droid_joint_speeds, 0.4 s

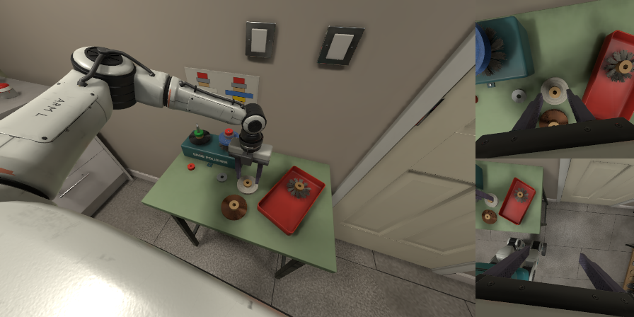R joints 143 67 -105 115 -56 112 -128, 320 -312 373, 0 0 -100, 0 -100 0, 128. L joints 97 26 -116 91 96 -67 66, 483 126 55, 0 0 -100, 6 -100 0, 61. Torso joints 338. Base. Head 22 48. Camera 143 30 546, 62 25 -74, 38 -93 0

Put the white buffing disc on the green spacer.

[0.00, 0.00, 0.00, 0.00, 0.00, 0.00, 0.00, 0.00, -0.13, -0.03, -0.03, -0.07, -0.09, 0.09, 0.00, 0.52, 0.000, 0.000, 0.000, 0.000, 0.00, 0.00]
